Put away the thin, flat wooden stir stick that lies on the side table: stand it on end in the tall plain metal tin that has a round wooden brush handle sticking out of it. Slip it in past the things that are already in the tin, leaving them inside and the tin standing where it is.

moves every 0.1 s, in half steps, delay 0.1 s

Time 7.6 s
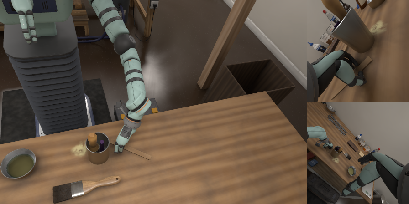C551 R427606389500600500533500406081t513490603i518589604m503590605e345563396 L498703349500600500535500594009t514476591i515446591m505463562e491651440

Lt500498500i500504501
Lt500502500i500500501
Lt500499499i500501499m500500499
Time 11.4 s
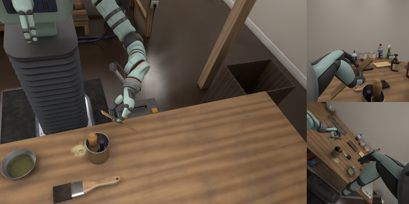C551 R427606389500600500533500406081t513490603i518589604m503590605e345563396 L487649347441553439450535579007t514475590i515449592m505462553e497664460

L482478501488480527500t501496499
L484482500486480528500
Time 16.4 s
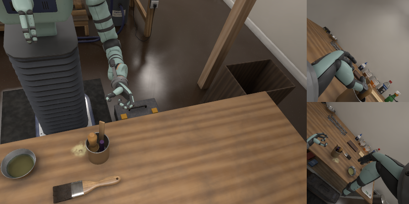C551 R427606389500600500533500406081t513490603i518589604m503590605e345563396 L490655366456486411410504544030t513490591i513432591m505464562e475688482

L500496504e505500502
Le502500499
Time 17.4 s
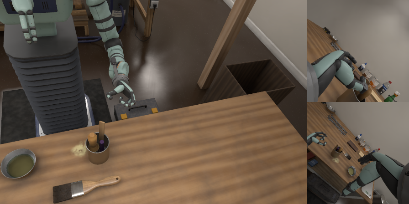C551 R427606389500600500533500406081t513490603i518589604m503590605e345563396 L490655367455486412411504544030t513490591i513432591m505464562e475688483

done
